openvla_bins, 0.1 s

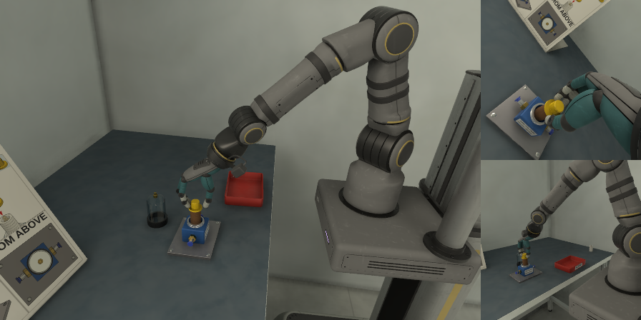R -99 98 706, -3 90 44, -100 -6 4, 27, tips 13 19 105, 18 59 105, 3 59 105. Base. Camera 1371, 5 -89 -46

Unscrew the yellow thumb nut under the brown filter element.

128 128 128 126 156 143 85 128 128 128 128 128 128 128 128 128 128 128 128
